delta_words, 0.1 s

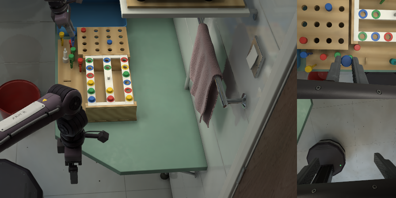R -107 1254 800, 0 100 0, 10 0 -99, 110. L -190 1366 1511, 33 94 2, 6 0 -100, 21. Base. Camera 2317, 7 76 65, 100 -9 0

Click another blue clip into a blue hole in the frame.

R right 0 tipaway 0 L right 29 down 1 near 34 tipaway 0 close 21 B500500500
